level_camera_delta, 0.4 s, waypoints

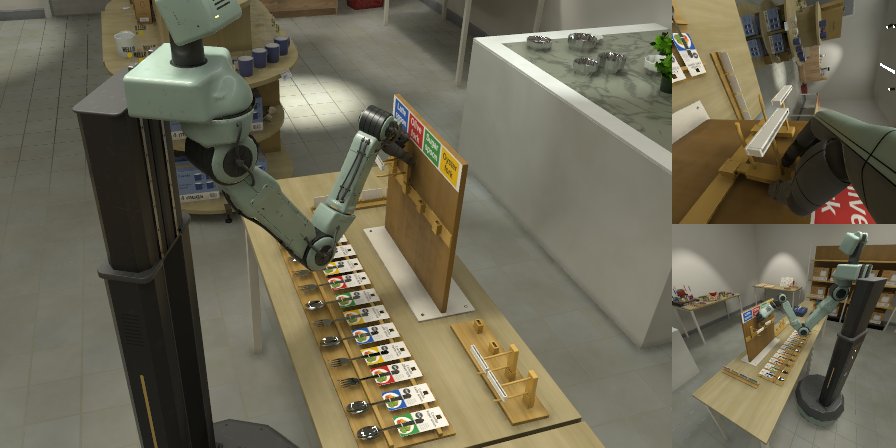R 215 849 1617, 67 71 21, -30 0 95, 8, tips 20 36 148, 21 73 150, 8 54 76, -14 52 67. Base. Camera 1201, 1 55 83, 100 -2 0

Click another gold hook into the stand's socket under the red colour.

R502511500498500501492t504542480i509457477m500500500r500500500 B500500500
